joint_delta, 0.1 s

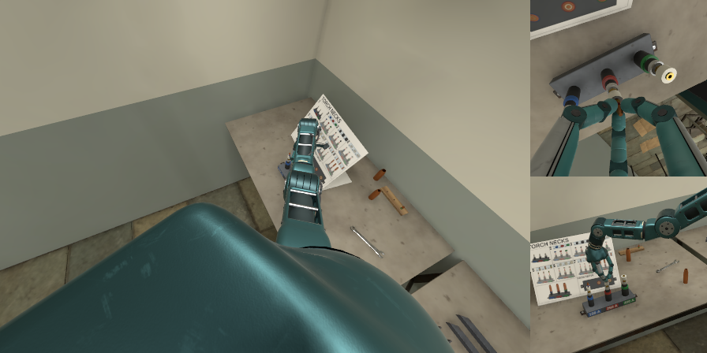R joints -38 49 43 -8 -68 -161, 518 334 157, -24 -9 -97, -91 -34 26, 6, tips 0 -11 154, 11 6 153, -10 6 154. Torso joints 837. Base. Camera 74 53 867, 34 40 -85, 76 -65 0

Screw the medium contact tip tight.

R499497504421453726494t500505495i489494494m511494493 B500500500
